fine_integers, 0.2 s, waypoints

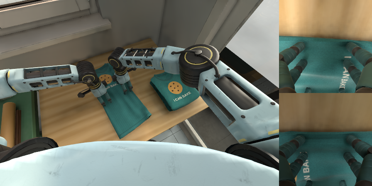R 462 108 22, -1 2 -100, -81 -58 0, 71, tips 18 -44 131, 19 44 131, -19 43 131, -19 -43 131. L 386 214 21, 1 -2 -100, 81 58 0, 71, tips 18 44 131, 19 -44 131, -19 -44 131, -19 44 131. Base. Camera 118 4 580, 47 1 -88, 3 -100 0
46194,10779,2205,-27831,14324,290,7141,1816,-4368,13111,1857,4394,13107,-1857,4347,13134,-1857,-4339,13136,38574,21421,2123,14271,27774,-189,7145,1837,4402,13105,1857,-4364,13106,-1857,-4372,13099,-1857,4352,13125,0,0,0

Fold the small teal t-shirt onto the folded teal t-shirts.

46102,10766,1833,-27828,14322,286,7193,1820,-4387,13111,1857,4426,13106,-1857,4446,13119,-1857,-4376,13135,38564,21396,1707,14271,27772,-196,7149,1839,4354,13095,1857,-4365,13098,-1857,-4408,13098,-1857,4362,13116,-6,3,3
